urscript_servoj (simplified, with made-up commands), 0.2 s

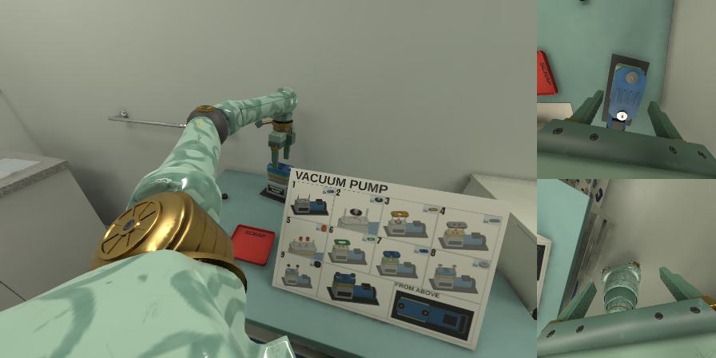R joints 117 39 -103 111 -108 101 -141, 448 -157 1024, 0 0 -100, 0 -100 0, 110. L joints 122 78 -116 57 130 -110 -40, 419 678 1002, 0 1 -100, 81 59 1, 78. Torso joints 301. Base. Head 67 33. Camera 116 82 1357, 33 77 -55, 92 -39 0
right: servoj([2.0480, 0.6849, -1.7994, 1.9455, -1.8884, 1.7635, -2.4681])
right: rq_move(0)
left: servoj([2.1358, 1.3619, -2.0182, 0.9978, 2.2759, -1.9199, -0.7010])
left: rq_move(75)
set_torso([0.301])
set_base([0.000, 0.000, 0.0000])
set_head([1.1693, 0.5797])

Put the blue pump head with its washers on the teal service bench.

left: servoj([2.1010, 1.3647, -2.0202, 1.0162, 2.2634, -1.8690, -0.7099])
set_base([0.000, 0.000, 0.0002])
